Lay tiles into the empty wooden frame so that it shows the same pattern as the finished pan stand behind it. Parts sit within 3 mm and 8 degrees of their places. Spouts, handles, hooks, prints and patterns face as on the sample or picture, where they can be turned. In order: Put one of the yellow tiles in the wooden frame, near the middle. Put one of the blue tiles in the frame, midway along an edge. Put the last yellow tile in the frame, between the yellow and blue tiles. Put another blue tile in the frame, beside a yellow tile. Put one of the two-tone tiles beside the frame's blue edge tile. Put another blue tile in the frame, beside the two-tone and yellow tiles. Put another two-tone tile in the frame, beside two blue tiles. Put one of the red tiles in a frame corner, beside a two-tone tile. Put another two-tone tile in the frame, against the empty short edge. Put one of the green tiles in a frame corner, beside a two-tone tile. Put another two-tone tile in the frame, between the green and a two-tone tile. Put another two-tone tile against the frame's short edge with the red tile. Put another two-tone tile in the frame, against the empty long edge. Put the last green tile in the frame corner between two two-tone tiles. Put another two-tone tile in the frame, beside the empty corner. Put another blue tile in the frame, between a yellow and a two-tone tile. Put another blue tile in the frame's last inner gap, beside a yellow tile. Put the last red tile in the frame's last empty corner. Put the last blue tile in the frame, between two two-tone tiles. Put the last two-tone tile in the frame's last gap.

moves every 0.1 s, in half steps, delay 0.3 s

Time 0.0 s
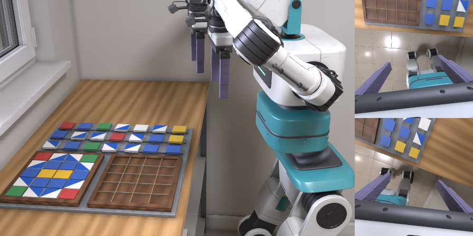C525 R514638652500600500490500600128e537584722 L527634587500600500490499600128e542579514

hold
B499500503
B498500512
B496500525
B494500537
L501500497 B492500547
R501500497 B491499556
B489499564
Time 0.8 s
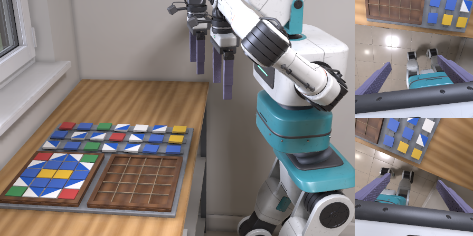C525 R513638646500600500484500599128e531584718 L531634582500600500484500599128e550579510

R499500498 B488499570
B488499575
B488499577
L500500500 B488499577
B488499574
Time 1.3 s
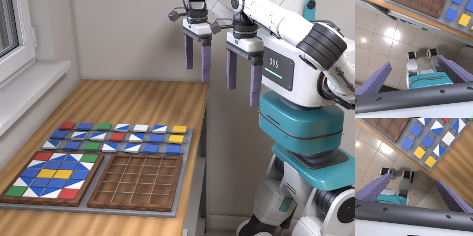C525 R514638625500600500460500592128e513584699 L547634567499600500460499592128e583579503

B488500570
B489500565
B490499557
B492499548
R499500503 B494500537
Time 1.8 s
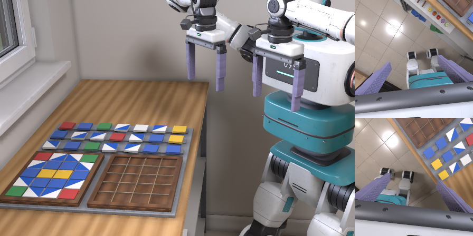C525 R520638603500600500436500577128e499584674 L568634556499600500436499577128e620579504

B496500526
R498500501 B498500513
L496500501
hold
hold
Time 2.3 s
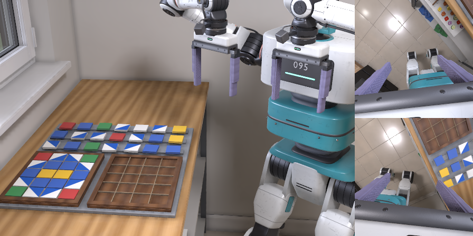C525 R525638594500600500427500569128e496584661 L578634553499600500427499569128e637579508

hold
hold
hold
R498506505500504500460
R494514513500512500460
R486526526500520500460
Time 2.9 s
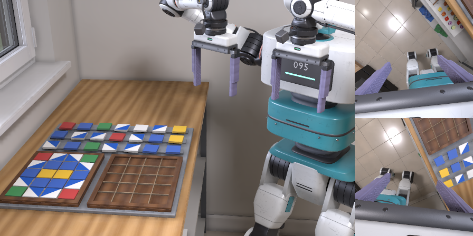C525 R525638594500600500427500569128e496584662 L578634554499600500427499569128e636579508

R478538540500524500500
R473552553500528500460
R469560560500530500460
R468564565500528500469
R467564566500528500500
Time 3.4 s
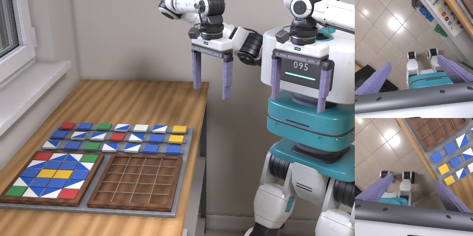C525 R521645601500600500439500579094e494591672 L578634554499600500427499569128e636579508

R467564566502528499500
R468566565503528501500
R467566566501530502500
R467564566500530500500
R467564566502528499500
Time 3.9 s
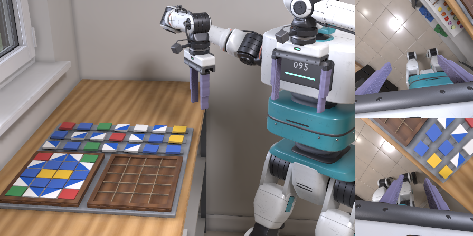C525 R512662618501600500463501593057e496611693 L578634554499600500427499569128e636579508

R466564564503528501500
R468564563501528502500e563572556
R470562562501528502500e565556549
R473552553501528502500
R477540542503526501500
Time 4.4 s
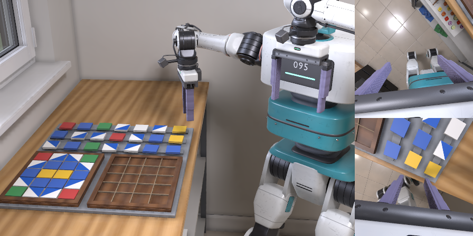C525 R504680636501600500490500599057e510632711 L578634554499600500427499569128e636579508

R484526527501518502500e530504519
R492514514501510502500e514494510
R496506506500506500500e506494504
R498502501500502500500
hold
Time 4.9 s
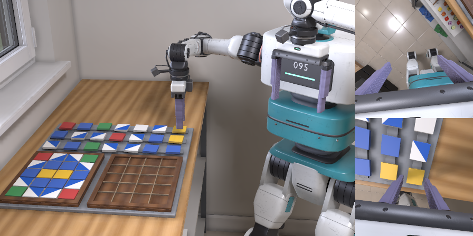C525 R498692648500600500511500599057e521637718 L578634554499600500427499569128e636579508

hold
R500508500
R499516498
R500518500
R500518500
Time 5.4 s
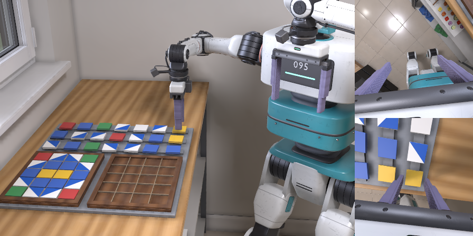C525 R498692648500600500513500599057e522636719 L578634554499600500427500569128e636579508

R500514500
R500508500
hold
hold
R500500500500500500486
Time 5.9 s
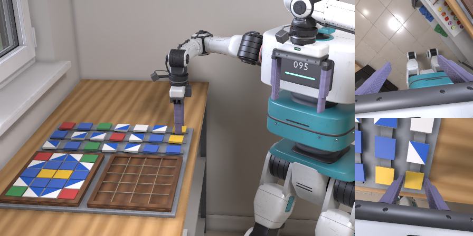C525 R498697648500600500513500599057e522636719 L578634554499600500427499569128e636579508

hold
hold
hold
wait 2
R500498500
R499492498500500500495
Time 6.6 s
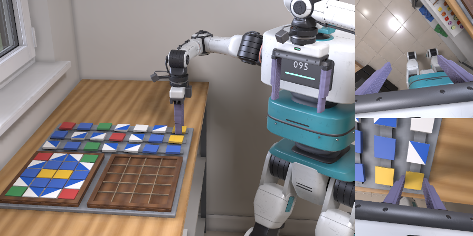C525 R498697648500600500513500599047e522636719 L578634554499600500427499569128e636579508

R498482494
R491468480
R481460460
R472470436
R465484417
R460494408
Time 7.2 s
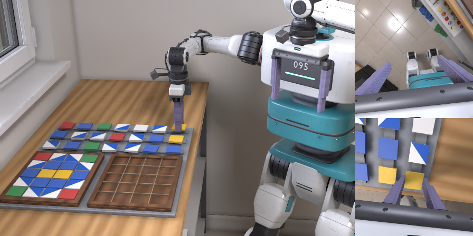C525 R496692645500600500513500599047e516633715 L578634554499600500427500569128e636579508

R458498404
R458500404
R458500404e451454407
R458500404e460458408
R456498403e468466407
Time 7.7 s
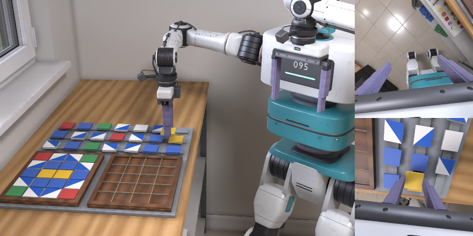C525 R486689622501600501513499599047e495618693 L578634554499600500427500569128e636579508

R458500404e474476401
R457500405e481482403
R457500405e487488402
R457500405
R457502407
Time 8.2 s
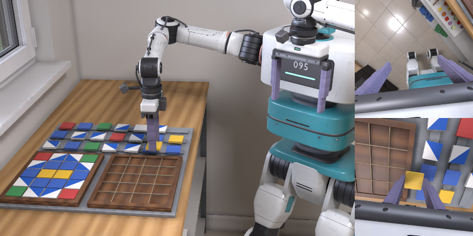C525 R474689596501600501513499599047e486610666 L578634554499600500427500569128e636579508

R459506411
R466514425
R472518442
R481514465499498503500
R489510483
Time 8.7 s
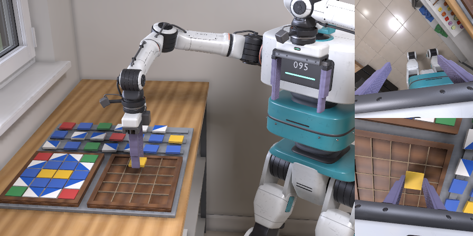C525 R463690570501600501513499599047e486611639 L578634554499600500427500569128e636579508

hold
hold
hold
hold
R498504501
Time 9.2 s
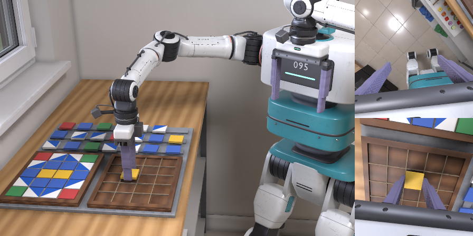C525 R460693564500600500512500599047e487614633 L578634554499600500427500569128e636579508

R497510499
R499512498
R500512500e501498497
R500508500
R500504500500500500510
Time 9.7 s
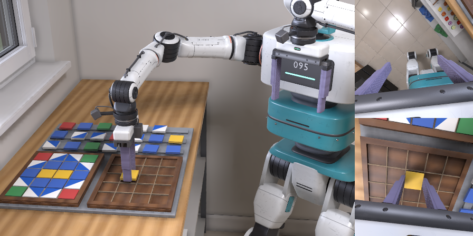C525 R460694563500600500512500599047e487615632 L578634554499600500427499569128e636579508

hold
hold
R500500500
hold
hold
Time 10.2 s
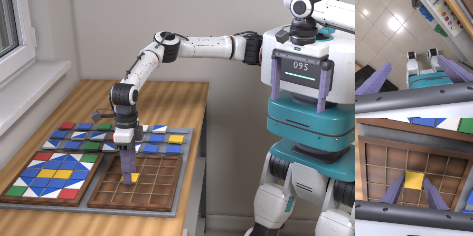C525 R460695563500600500512500599057e487614632 L578634554499600500427499569128e636579508

R501492502
R504482505
R514472520
R526470537
R539476558499498498500
R550488571
R554496578e496486589
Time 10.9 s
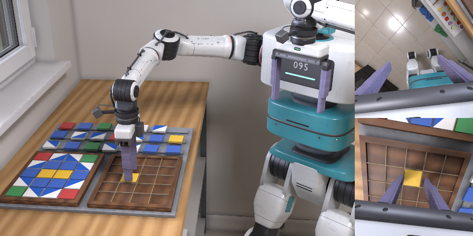C525 R462691566500600500512500599057e486611638 L578634553499600500427499569128e636579508

R558500581502498499500
R558500581
R558500581
R556504582
R554508578501498497500
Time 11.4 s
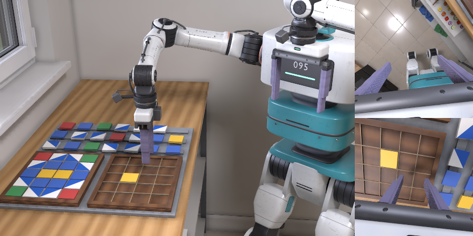C525 R476688586499600500510500599057e486609662 L578634554499600500427499569128e636579508

R546514566e516514562
R536516551
R522514530
R510510516
R505506507
